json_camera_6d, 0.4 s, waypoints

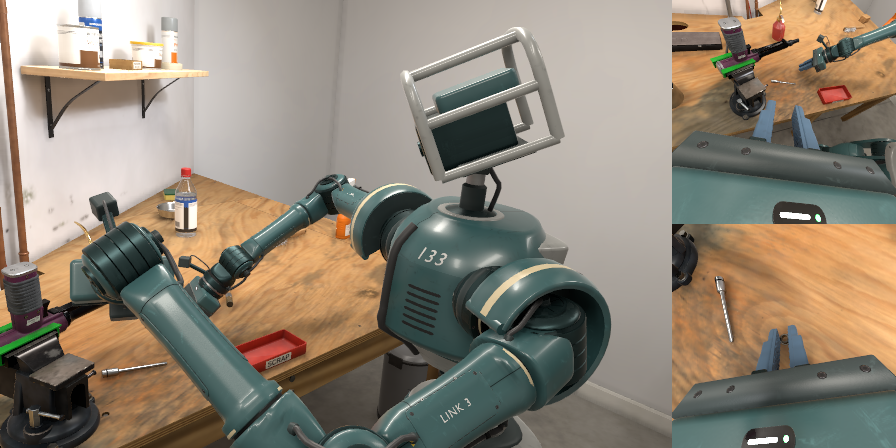R -373 235 1223, -70 71 -6, -39 -31 87, 13. L -284 93 727, -35 27 90, 93 -2 37, 24. Base. Camera 636, 8 -96 -28
{"right": {"position": [-0.373, 0.235, 1.223], "rotation": [-0.598, -0.630, -0.496, -0.390, -0.312, 0.866], "gripper": 0.013}, "left": {"position": [-0.284, 0.093, 0.727], "rotation": [-0.121, -0.961, 0.247, 0.930, -0.023, 0.367], "gripper": 0.024}, "base": [0.000, 0.000, 0.000]}

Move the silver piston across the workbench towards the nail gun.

{"right": {"position": [-0.375, 0.247, 1.226], "rotation": [-0.598, -0.630, -0.496, -0.390, -0.312, 0.866], "gripper": 0.007}, "left": {"position": [-0.284, 0.093, 0.727], "rotation": [-0.121, -0.961, 0.248, 0.930, -0.022, 0.368], "gripper": 0.024}, "base": [0.000, 0.000, 0.000]}
